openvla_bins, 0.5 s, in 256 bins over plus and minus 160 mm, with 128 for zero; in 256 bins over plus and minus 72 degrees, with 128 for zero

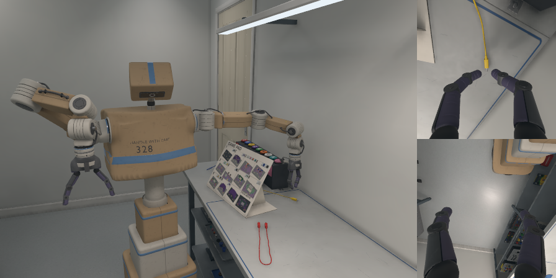R -404 195 959, 0 97 25, 89 -12 45, 126, tips 0 -74 146, 0 74 147. L 454 249 1498, 3 98 21, 74 -16 66, 17, tips 0 17 146, 0 -17 147. Base. Camera 699, 0 -97 -25

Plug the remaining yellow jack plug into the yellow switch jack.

127 128 128 128 128 128 255 128 128 128 128 128 128 132 134 125 130 126 130 36 128 128 128 128 128 128 128 128 128
